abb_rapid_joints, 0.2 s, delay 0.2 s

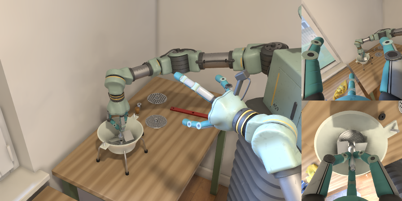R joints 74 35 -75 57 -138 107 0, 617 -341 173, -2 -1 -100, -97 25 1, 6, tips 0 -10 145, 9 6 146, -10 6 146. L joints 64 55 -27 134 -102 52 -80, 431 101 607, 43 -90 -7, -88 -44 17, 142, tips 0 82 147, 71 -41 147, -71 -41 147. Torso joints 488. Base. Camera 642 762 1050, -12 -82 -56, -99 15 -1
T_ROB_R: MoveAbsJ [73.9,35.4,-75.0,56.5,-138.2,106.8,0.0], vmax, fine, tool0;
T_ROB_R: g_MoveTo 5.6;
T_ROB_R: Set_thumb [0.0,-9.5,145.4];
T_ROB_R: Set_index [9.4,6.3,146.3];
T_ROB_R: Set_middle [-9.8,6.1,145.8];
T_ROB_L: MoveAbsJ [64.2,55.4,-27.0,133.5,-102.2,52.2,-80.2], vmax, fine, tool0;
T_ROB_L: g_MoveTo 142.1;
T_ROB_L: Set_thumb [0.0,82.0,146.6];
T_ROB_L: Set_index [71.1,-41.0,146.5];
T_ROB_L: Set_middle [-71.1,-41.0,146.5];
Set_torso [487.8];
Set_base [0.0,0.0,0.0];

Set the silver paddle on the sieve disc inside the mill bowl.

T_ROB_R: MoveAbsJ [73.0,35.0,-74.8,55.8,-138.2,105.7,0.2], vmax, fine, tool0;
T_ROB_R: g_MoveTo 13.6;
T_ROB_R: Set_thumb [0.0,9.5,133.7];
T_ROB_R: Set_index [-16.4,-8.3,126.3];
T_ROB_R: Set_middle [15.1,-6.3,128.7];
Set_base [0.1,0.2,0.0];
